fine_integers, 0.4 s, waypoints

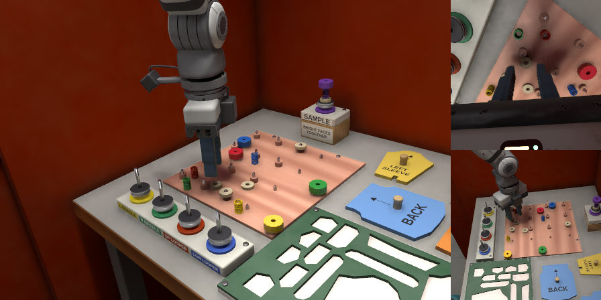R 575 -57 46, 0 1 -100, 100 9 0, 31. Base. Camera 7 -243 368, 86 25 -45, 23 -97 -9
57499,-5689,4643,-21177,-23121,-37,3110,0,0,0

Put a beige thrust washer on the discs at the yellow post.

57499,-5676,1405,-21413,-22992,-1,3110,5,0,5
